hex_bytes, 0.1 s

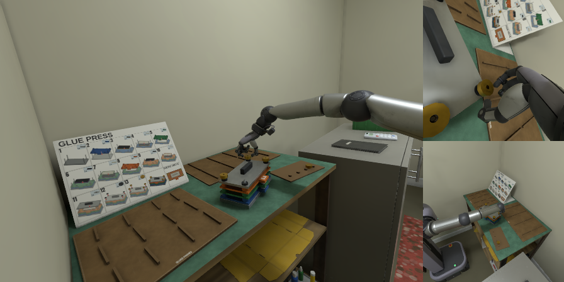R 129 277 779, 0 100 0, -98 0 19, 18, tips 14 18 91, 14 61 91, 5 37 62, -8 34 56. Base. Camera 366, -2 24 97, 100 10 0

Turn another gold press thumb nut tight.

8A77EF800800800800C758008008008008008008008008008008008008007FF7FD
